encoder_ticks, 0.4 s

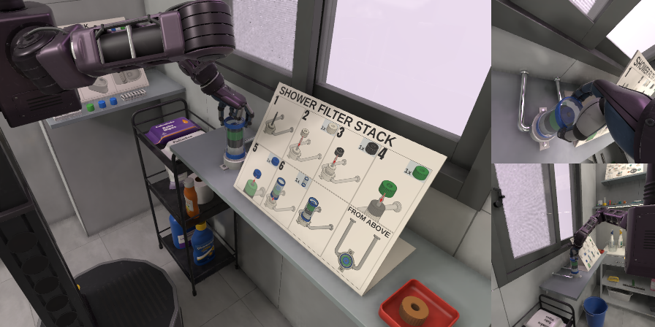R joints 111 47 -131 126 54 -80 127, 460 -210 138, 0 2 -100, 76 -65 -1, 51, tips 12 7 105, 20 71 105, 5 72 105, -8 35 47, -18 35 43. Torso joints 727. Base. Camera -23 -885 587, 50 65 -58, 79 -61 -1
3310,2580,563,3483,2659,1135,3494,51,12,7,105,20,71,105,5,72,105,-8,35,47,-18,35,43,727,0,0,2048

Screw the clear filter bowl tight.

3383,2351,435,3296,3053,1124,3855,36,14,26,103,19,60,104,5,61,103,-8,36,46,-18,35,43,726,0,0,2048
